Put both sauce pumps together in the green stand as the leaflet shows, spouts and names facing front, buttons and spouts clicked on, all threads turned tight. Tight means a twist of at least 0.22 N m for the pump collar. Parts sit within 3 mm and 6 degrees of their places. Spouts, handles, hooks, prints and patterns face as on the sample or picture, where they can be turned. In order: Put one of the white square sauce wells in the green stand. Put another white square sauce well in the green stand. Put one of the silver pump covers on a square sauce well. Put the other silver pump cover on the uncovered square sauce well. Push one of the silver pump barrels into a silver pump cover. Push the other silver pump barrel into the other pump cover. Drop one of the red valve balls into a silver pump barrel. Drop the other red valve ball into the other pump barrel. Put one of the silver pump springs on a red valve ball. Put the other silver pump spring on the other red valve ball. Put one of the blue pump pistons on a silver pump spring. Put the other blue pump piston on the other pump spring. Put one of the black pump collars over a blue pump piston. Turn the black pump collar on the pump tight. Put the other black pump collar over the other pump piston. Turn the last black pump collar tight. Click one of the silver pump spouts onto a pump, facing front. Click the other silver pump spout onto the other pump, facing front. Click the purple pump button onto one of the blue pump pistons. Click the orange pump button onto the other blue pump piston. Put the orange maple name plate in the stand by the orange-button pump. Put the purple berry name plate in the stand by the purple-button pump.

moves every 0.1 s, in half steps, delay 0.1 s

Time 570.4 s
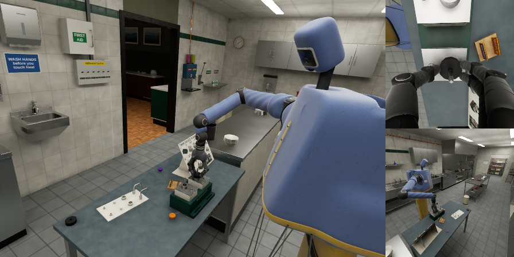C520 R523689557500600500420500560045t500466676i515533678m485535678e596566626

Rt500497500i500502500m500503500
Rt500496500i500503500m500503500
Rt500496500i500504500m500503500
Rt500496500i500504500
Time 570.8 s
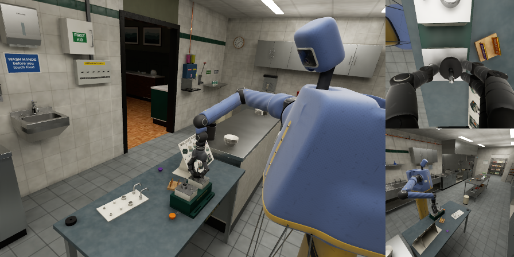C520 R523689557500600500420500560051t500463676i515536678m485538678e596566626

Rt500495501i500502500m500501500
hold
Rt500494501
R501496496
R501494496t500494501
